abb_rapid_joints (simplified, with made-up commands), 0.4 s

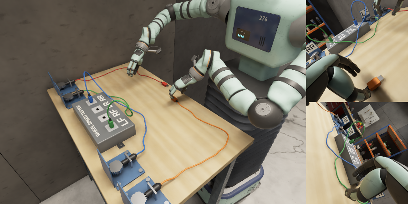R joints 27 76 -36 116 60 -33 19, 496 -278 101, 38 3 -93, 71 64 31, 30, tips 12 18 104, 18 60 105, 4 60 106. L joints 53 16 -70 115 50 -115 138, 364 -87 52, 1 -31 -95, -100 -3 0, 42, tips 12 -12 104, 18 -67 105, 4 -67 105. Torso joints 285. Base. Camera 765 490 546, -34 -71 -61, -89 46 -3
T_ROB_R: MoveAbsJ [27.1,76.2,-36.0,116.0,59.5,-32.8,19.2], v10, fine, tool0;
T_ROB_R: g_MoveTo 29.7;
T_ROB_R: Set_thumb [12.4,18.1,104.2];
T_ROB_R: Set_index [17.5,60.5,105.5];
T_ROB_R: Set_middle [3.6,60.4,105.5];
T_ROB_L: MoveAbsJ [52.7,16.2,-70.1,115.2,49.9,-114.6,137.7], v10, fine, tool0;
T_ROB_L: g_MoveTo 42.3;
T_ROB_L: Set_thumb [12.4,-11.8,104.1];
T_ROB_L: Set_index [17.7,-66.7,104.9];
T_ROB_L: Set_middle [3.7,-66.9,105.4];
Set_torso [284.5];
Set_base [0.0,0.0,0.0];

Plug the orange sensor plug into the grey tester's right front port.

T_ROB_R: MoveAbsJ [27.1,76.1,-36.0,116.0,59.4,-32.8,19.2], v10, fine, tool0;
T_ROB_R: g_MoveTo 29.6;
T_ROB_R: Set_thumb [12.4,17.5,104.1];
T_ROB_R: Set_index [17.6,60.4,105.5];
T_ROB_R: Set_middle [3.5,61.0,105.1];
T_ROB_L: MoveAbsJ [51.2,12.6,-73.2,108.6,44.5,-110.6,138.5], v100, fine, tool0;
T_ROB_L: g_MoveTo 31.0;
T_ROB_L: Set_thumb [12.4,-17.8,104.1];
T_ROB_L: Set_index [17.7,-61.7,104.9];
T_ROB_L: Set_middle [3.7,-60.5,105.4];
Set_base [-0.1,-0.1,0.0];
